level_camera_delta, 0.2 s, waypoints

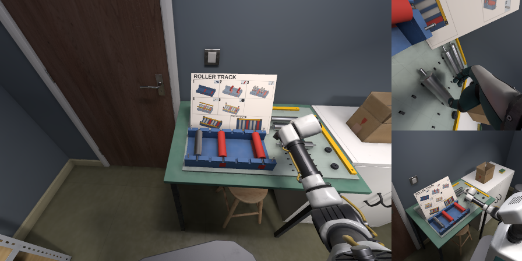R 485 569 529, 53 85 2, 3 -4 100, 41, tips 15 19 124, 24 75 126, 7 75 125, -10 40 66, -21 39 60. Base. Camera 653, 0 71 71, 100 0 0

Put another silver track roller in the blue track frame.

R503516498500501500499t500499500i500500500m500500500r500500500l500500500 B500500500
